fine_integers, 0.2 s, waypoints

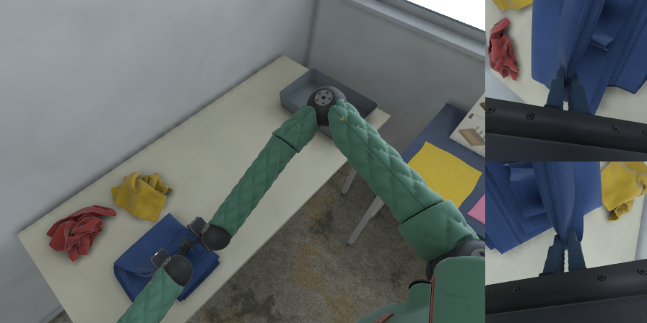R 729 48 138, 58 3 -81, 81 4 58, 7. L 723 197 142, 57 2 -82, -82 -3 -57, 8. Base. Camera 271 263 1219, 42 -41 -81, -71 -71 -1
72857,4772,13815,18312,19141,6154,725,72308,19665,14236,-19082,18346,-5753,811,0,0,0

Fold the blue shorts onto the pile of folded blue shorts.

71875,4626,11939,18049,18834,6404,625,71214,19708,12336,-18816,18109,-6047,533,-20,26,5
